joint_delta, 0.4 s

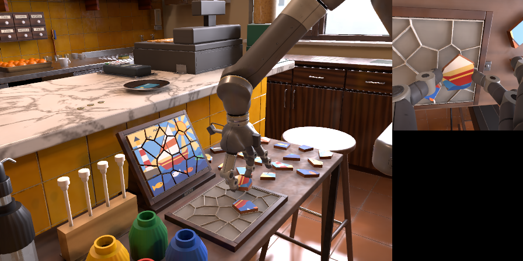R joints -58 34 -23 109 -3 51 107, 461 298 66, 0 -12 -99, 0 -99 12, 48, tips 0 -37 176, 30 95 176, 0 34 178, -30 107 171. Torso joints 708. Base. Camera -15 1039 517, 62 -71 -33, -76 -65 -3

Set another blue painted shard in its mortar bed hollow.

R415582475369524621697485t500507499i500500500m500491498r500500500 B500500500
